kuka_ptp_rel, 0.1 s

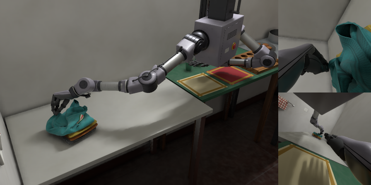R joints -61 14 141 -96 60 96, 108 -39 862, 9 60 -80, 36 72 58, 29, tips 55 104 74, 30 143 97, 5 154 102, -20 144 98, -44 122 85. L joints 10 68 55 32 -31 -12, 407 919 910, -5 69 -72, -97 -21 -13, 0, tips 14 -40 126, 21 -51 126, 5 -44 124, -12 -43 56, -28 -40 51. Torso joints 349. Base. Camera -676 1438 1703, 58 -63 -52, -74 -67 -2

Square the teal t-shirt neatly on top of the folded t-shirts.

R: PTP_REL {A1 0.06, A2 0.03, A3 0.00, A4 0.00, A5 -0.01, A6 0.06}
R: GRIP(28.9)
L: PTP_REL {A1 0.49, A2 -0.41, A3 0.15, A4 -1.89, A5 -0.94, A6 1.40}
L: GRIP(0.5)
